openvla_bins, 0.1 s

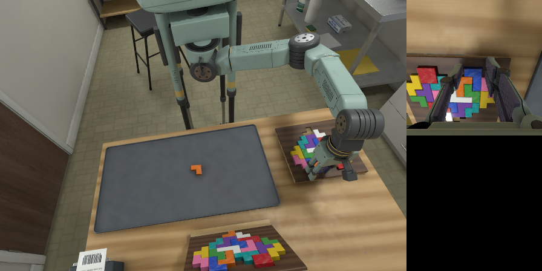R 365 111 673, 10 55 83, -99 17 0, 40. Base. Camera 704, -10 -55 -83

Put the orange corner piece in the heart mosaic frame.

114 125 125 127 122 118 60 128 128 128
